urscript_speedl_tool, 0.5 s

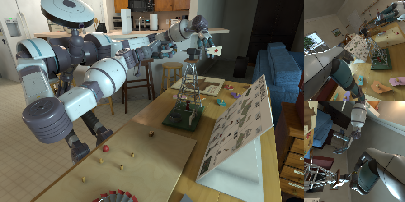R 117 156 888, 93 -3 -36, 32 -42 85, 2, tips 25 41 133, 27 71 136, 8 55 81. L 319 235 1101, 3 96 -29, -13 29 95, 119, tips 21 14 152, 30 -130 154, 6 -130 154. Camera 491, -1 44 90, 100 2 0

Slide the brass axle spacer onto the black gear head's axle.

speedl(in_tool([0.007, 0.014, 0.013, 0.00, -0.02, -0.01]), a=5) # right
rq_move(255) # right
set_thumb([0.000, 0.000, 0.000]) # right
set_index([0.000, 0.000, 0.000]) # right
set_middle([0.000, 0.000, 0.000]) # right
speedl(in_tool([0.000, 0.000, 0.000, 0.00, 0.00, 0.00]), a=5) # left
rq_move(0) # left
set_thumb([0.000, 0.000, 0.000]) # left
set_index([0.000, 0.000, 0.000]) # left
set_middle([0.000, 0.000, 0.000]) # left
